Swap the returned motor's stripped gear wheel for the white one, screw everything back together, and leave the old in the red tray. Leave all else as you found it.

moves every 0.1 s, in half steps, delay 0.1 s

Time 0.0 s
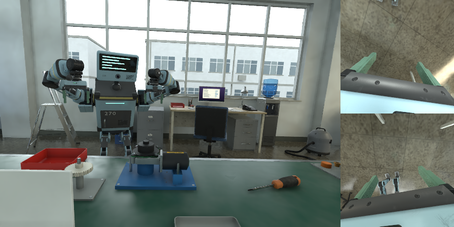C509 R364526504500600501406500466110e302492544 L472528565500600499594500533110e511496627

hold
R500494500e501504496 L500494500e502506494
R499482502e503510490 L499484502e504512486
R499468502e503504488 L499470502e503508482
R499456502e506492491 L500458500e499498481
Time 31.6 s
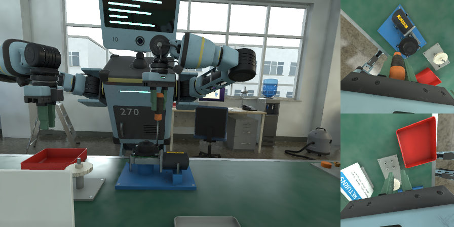C509 R406533382500600500497500600019e340485420 L492518406499600501429500429029e569474413

L501502498497420497500
L500502500497422497500
L501502498497422497500
L501502498497420497500
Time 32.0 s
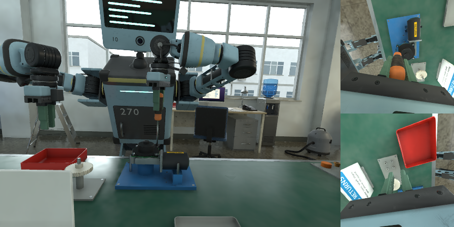C509 R406533382500600500497500600019e340485420 L492518406499600501474500403029e569471414

L501500498497420497500
L501500498497420497500
L499500498497422497500
L499502498497422497500
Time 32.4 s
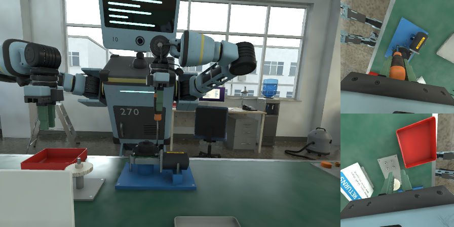C509 R406533382500600500497500600019e340485420 L492519407499600501534501406029e569468416

L501502498499420498500
L501502496498420499500
L501500496498420499500
L499502498497422497500
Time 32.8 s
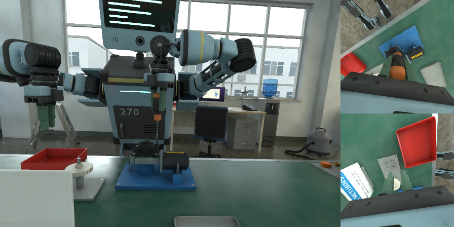C509 R406533382500600500497500600019e340485420 L491519406499600501585501448029e568464418

L499502498497422497500
L499500496496420499500
L501502496498420499500
L501502496498422499500
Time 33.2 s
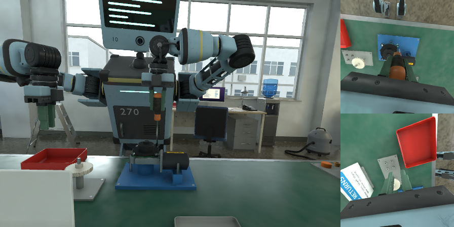C509 R406533382500600500497500600019e340485420 L491519406500600501600500505029e567460420

L501502496496422499500
L499500496496420499500
L499502496496420499500
L499502496496422499500
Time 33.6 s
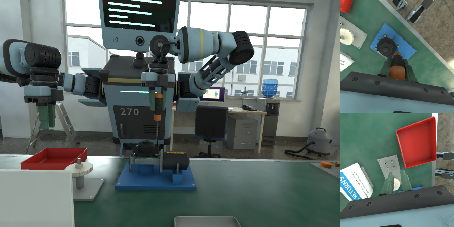C509 R406533382500600500497500600019e340485420 L491519406500600501584500554029e567457421

L501502496496444499500
hold
hold
L501492502498536499500e506518491
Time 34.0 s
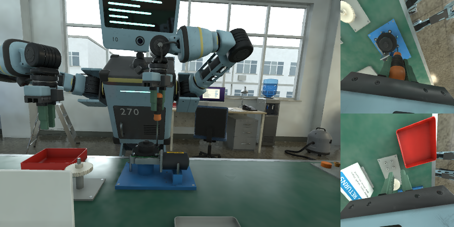C509 R406533382500600500497500600019e340485420 L491519406500600501563499578029e566455423

L501486504498572499500e510526486
L503490505500596500500e508528486
L503498503500612500500e507530483
L503502503500618500500
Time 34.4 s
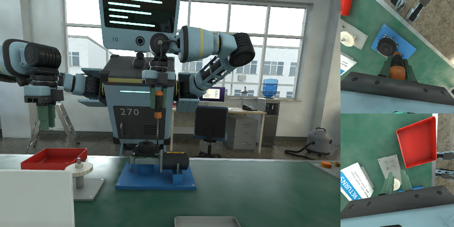C509 R406533382500600500497500600019e340485420 L492517407500600499598500521029e568461419

L502500501502616501500
L502502501502616499500e502532484
L502500499500618500500
L502500499500618500500e502530486
